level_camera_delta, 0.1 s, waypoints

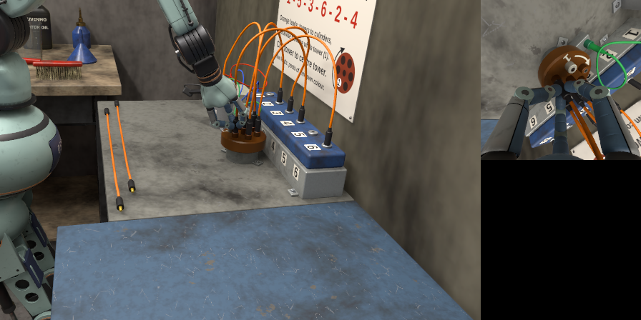R 19 442 1170, 42 86 31, 69 -52 51, 9, tips 0 -7 142, 14 7 145, -13 7 145. Base. Camera 552, 4 42 91, 100 -8 0

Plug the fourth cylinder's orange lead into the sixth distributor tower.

R501502500500500501505t500495500i503502500m497502500 B500500500
